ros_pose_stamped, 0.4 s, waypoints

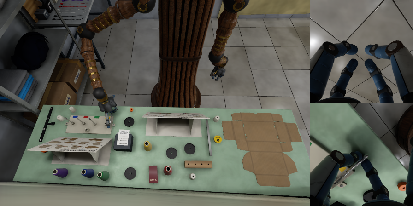R 444 -548 782, 0 0 -100, -3 100 0, 4, tips 0 -11 179, 136 0 166, 0 13 179, -137 0 164. L -178 441 426, 0 0 -100, 0 -100 0, 30, tips 0 24 178, 25 0 179, 0 -25 179, -25 0 179. Base. Camera 977 -105 1975, -46 -7 -89, -6 100 -5
right_pose: {position: {x: 0.4440, y: -0.5481, z: 0.7820}, orientation: {x: 0.016, y: -1.000, z: -0.001, w: 0.001}}
right_gripper: {position: 0.0043}
right_thumb: {thumb_x: 0.0000, thumb_y: -0.0113, thumb_z: 0.1791}
right_index: {index_x: 0.1362, index_y: 0.0004, index_z: 0.1658}
right_middle: {middle_x: 0.0000, middle_y: 0.0126, middle_z: 0.1793}
right_ring: {ring_x: -0.1373, ring_y: 0.0000, ring_z: 0.1642}
left_pose: {position: {x: -0.1778, y: 0.4415, z: 0.4255}, orientation: {x: 1.000, y: 0.000, z: -0.001, w: 0.000}}
left_gripper: {position: 0.0295}
left_thumb: {thumb_x: 0.0000, thumb_y: 0.0244, thumb_z: 0.1784}
left_index: {index_x: 0.0246, index_y: 0.0000, index_z: 0.1787}
left_middle: {middle_x: 0.0000, middle_y: -0.0247, middle_z: 0.1788}
left_ring: {ring_x: -0.0245, ring_y: -0.0001, ring_z: 0.1787}
base: {forward: 0.0000, left: 0.0000, turn_left: 0.000}

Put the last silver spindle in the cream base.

right_pose: {position: {x: 0.4487, y: -0.5481, z: 0.8069}, orientation: {x: 0.016, y: -1.000, z: -0.001, w: 0.001}}
right_gripper: {position: 0.0004}
right_thumb: {thumb_x: 0.0000, thumb_y: -0.0082, thumb_z: 0.1776}
right_index: {index_x: 0.1398, index_y: 0.0003, index_z: 0.1621}
right_middle: {middle_x: 0.0000, middle_y: 0.0084, middle_z: 0.1767}
right_ring: {ring_x: -0.1353, ring_y: 0.0000, ring_z: 0.1662}
left_pose: {position: {x: -0.1778, y: 0.4413, z: 0.4257}, orientation: {x: 1.000, y: 0.000, z: -0.001, w: 0.000}}
left_gripper: {position: 0.0302}
left_thumb: {thumb_x: 0.0000, thumb_y: 0.0253, thumb_z: 0.1783}
left_ring: {ring_x: -0.0246, ring_y: -0.0001, ring_z: 0.1787}
base: {forward: 0.0002, left: 0.0000, turn_left: 0.000}
